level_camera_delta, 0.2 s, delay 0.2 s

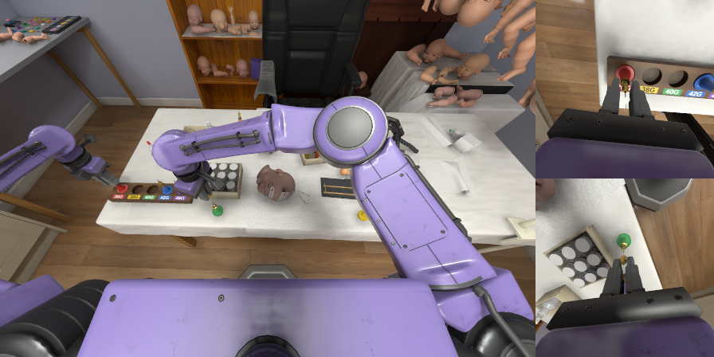R -195 502 254, 0 100 0, -30 0 -96, 10. L -578 564 340, 0 100 0, 99 0 -11, 20. Base. Head 0 58. Camera 651, 0 85 53, 100 0 0

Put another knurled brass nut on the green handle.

R498504502501501500490 L500500501500500500500 B500500500 E500499
